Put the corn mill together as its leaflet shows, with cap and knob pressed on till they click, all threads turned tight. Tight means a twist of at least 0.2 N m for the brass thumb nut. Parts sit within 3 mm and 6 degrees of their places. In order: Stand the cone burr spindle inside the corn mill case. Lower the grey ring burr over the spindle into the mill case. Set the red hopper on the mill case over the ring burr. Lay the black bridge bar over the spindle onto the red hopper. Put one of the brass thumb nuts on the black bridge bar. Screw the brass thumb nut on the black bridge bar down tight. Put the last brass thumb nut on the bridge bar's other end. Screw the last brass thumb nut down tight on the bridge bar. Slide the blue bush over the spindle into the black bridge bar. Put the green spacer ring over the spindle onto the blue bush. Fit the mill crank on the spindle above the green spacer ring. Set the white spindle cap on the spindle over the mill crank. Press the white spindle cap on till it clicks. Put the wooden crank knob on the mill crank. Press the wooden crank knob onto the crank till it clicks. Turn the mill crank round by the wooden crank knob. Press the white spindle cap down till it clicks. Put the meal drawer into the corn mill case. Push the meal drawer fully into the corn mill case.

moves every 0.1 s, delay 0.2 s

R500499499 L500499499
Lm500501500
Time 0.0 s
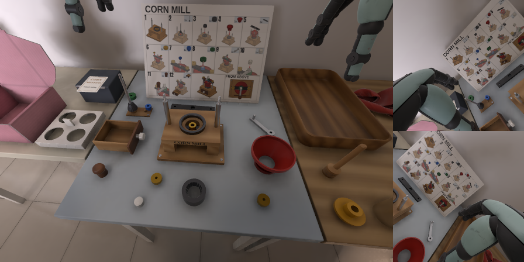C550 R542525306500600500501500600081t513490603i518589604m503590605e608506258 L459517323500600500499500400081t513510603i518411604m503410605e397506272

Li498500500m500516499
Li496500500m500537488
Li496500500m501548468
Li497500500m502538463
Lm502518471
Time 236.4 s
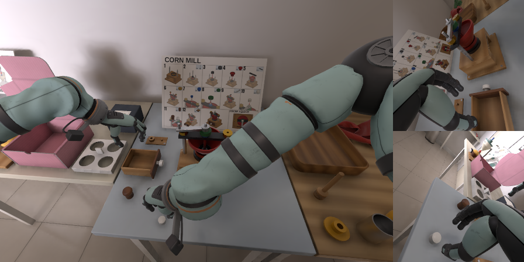C543 R474610291500600500410500544035t512515604i520563605m505563605e553524297 L448589336500600501413500451046t512490605i520432605m506431605e378553273

hold
R500506500
R499514501
R500518501
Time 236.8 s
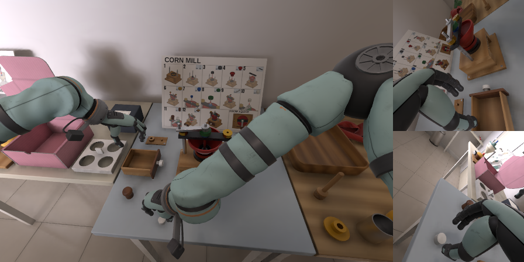C543 R473611291500600500410500544035t512515604i520563605m505563605e552525298 L448589336500600501413500451046t512490605i520432605m506431605e378553273

R500518499
R500513499
R501506499
R501502499
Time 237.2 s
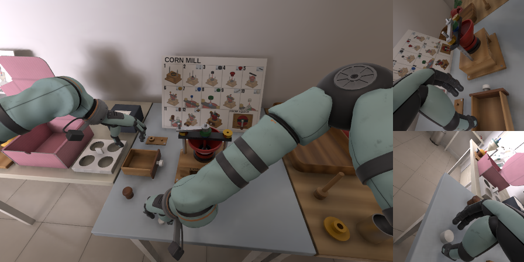C543 R473619292500600500410500544035t512515604i520563605m505563605e551532300 L448589336500600501413500451046t512490605i520432605m506431605e378553272

hold
hold
hold
Rt501505500i500495500m500496500
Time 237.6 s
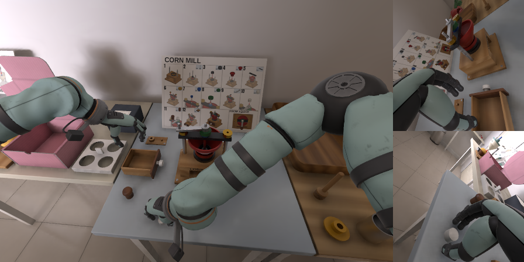C543 R473621292500600500410500544035t512515604i520563605m505563605e551533300 L448589336500600501413500451046t512490605i520432605m506431605e378553273

hold
Ri500495500
Rt500504500i500495500m500496500
Ri500495500m500496500
Rt500503500i500495500m500496500
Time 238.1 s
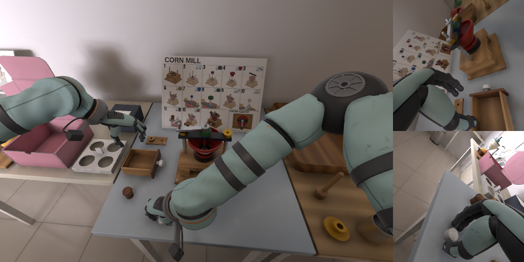C543 R473621292500600500410500544026t513520604i520558605m505559605e551533300 L448589336500600501413500451046t512490605i520432605m506431605e378553273

Rt500503500i500495500m500496500
Rt500503500i500495500m500496500
Rt500503501i500495500m500496501
Rt500498501i500499500m500496501
